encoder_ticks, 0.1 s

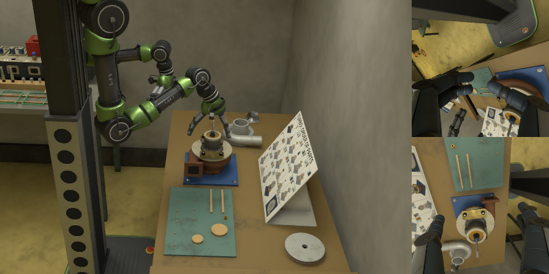R joints -33 -5 119 -18 -84 -149, 411 -35 262, -9 0 -100, -100 0 9, 126, tips 0 -75 146, 12 74 147, -12 74 147. L joints -4 -40 142 0 -89 -115, 213 133 264, -15 -57 -81, 50 66 -56, 21, tips 0 19 129, 12 -18 131, -12 -19 130. Torso joints 830. Base. Camera 363 -1540 1184, 2 85 -53, 100 0 4
1667,1992,3397,1838,1097,348,126,0,-75,146,12,74,147,-12,74,147,2006,1591,3658,2045,1031,736,21,0,19,129,12,-18,131,-12,-19,130,830,0,0,2048

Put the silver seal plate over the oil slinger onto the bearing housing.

1665,1994,3395,1837,1096,350,126,0,-75,146,12,73,147,-12,73,147,2013,1591,3658,2047,1032,730,21,0,19,129,12,-19,131,-12,-18,130,830,-8,-56,2048
